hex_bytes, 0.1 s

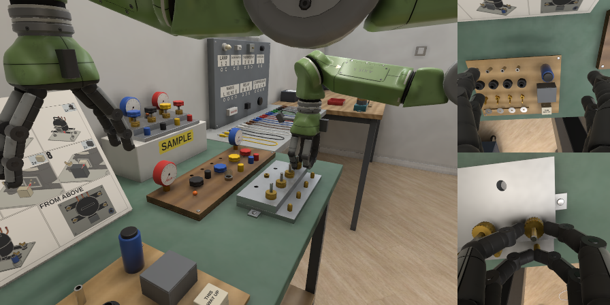R 208 293 685, 0 100 0, 58 0 81, 18, tips 18 -16 146, 18 18 146, -18 5 141, -18 -5 141. L -215 130 339, 0 100 0, 59 0 81, 126, tips 18 74 147, 18 -74 147, -18 -74 147, -18 74 147. Base. Camera 323, 0 35 94, 100 0 0

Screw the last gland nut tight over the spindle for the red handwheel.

8007DB80C7FE7FF98FF95800800800800800800800800800800800800800800800800800800000800800800800800800800800800800800800800800800
